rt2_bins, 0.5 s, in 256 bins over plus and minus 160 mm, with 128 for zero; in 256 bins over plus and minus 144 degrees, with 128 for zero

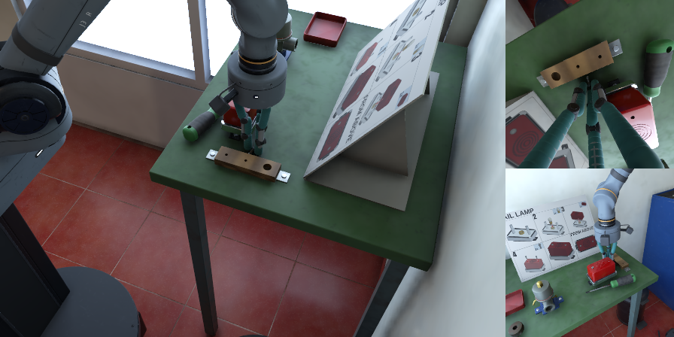R 442 340 12, 0 0 -100, -95 -32 0, 12. Camera 660 -263 706, -22 60 -77, 93 36 1

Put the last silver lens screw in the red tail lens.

0 128 128 132 130 128 129 236
